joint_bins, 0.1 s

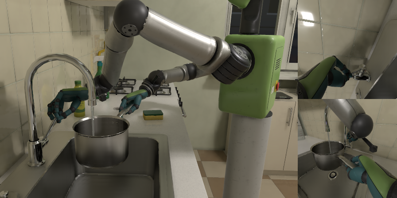R joints 71 -1 -88 93 51 -38 67, 376 313 96, -33 50 -80, 69 70 16, 0, tips 26 78 97, 23 85 127, 6 40 64, -10 38 58, -21 38 55. L joints -50 129 19 109 40 -83 86, 514 534 128, -15 72 -68, -86 -43 -27, 0, tips 11 -48 121, 21 -47 124, 4 -67 126, -13 -48 121, -28 -51 110. Camera -191 1043 435, 53 -80 -27, -83 -56 2

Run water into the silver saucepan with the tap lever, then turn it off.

128 128 128 128 128 128 128 0 128 128 128 128 128 128 128 128 128 128 128 128 128 128 128 128 128 128 128 128 128 128 1 128 128 128 128 128 128 128 128 128 128 128 128 128 128 128
